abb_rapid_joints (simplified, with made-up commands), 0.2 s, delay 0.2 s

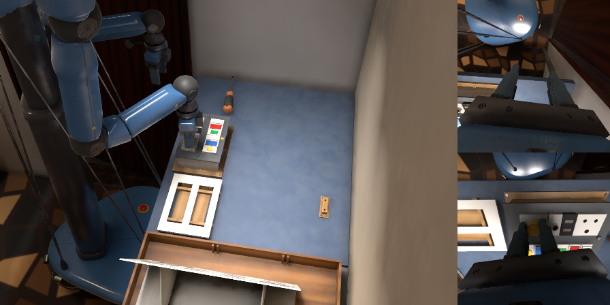R joints -34 -13 109 0 -96 39, 305 -63 912, 0 0 -100, 9 100 0, 23. L joints 3 -36 130 0 -94 -24, 215 223 948, 0 0 -100, 36 93 0, 53. Torso joints 833. Base. Camera 319 -1262 2214, 6 66 -75, 100 -9 0
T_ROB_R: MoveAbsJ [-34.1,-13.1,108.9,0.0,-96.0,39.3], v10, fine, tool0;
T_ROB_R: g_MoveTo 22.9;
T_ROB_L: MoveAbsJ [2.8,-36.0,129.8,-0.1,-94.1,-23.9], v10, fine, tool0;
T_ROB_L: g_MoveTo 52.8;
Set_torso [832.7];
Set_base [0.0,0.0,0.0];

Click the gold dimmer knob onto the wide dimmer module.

T_ROB_R: MoveAbsJ [-34.3,-13.1,108.6,0.0,-95.6,39.6], v10, fine, tool0;
T_ROB_R: g_MoveTo 37.9;
T_ROB_L: MoveAbsJ [3.0,-35.9,129.8,0.0,-94.1,-24.0], v10, fine, tool0;
Set_base [-0.1,-0.1,0.0];
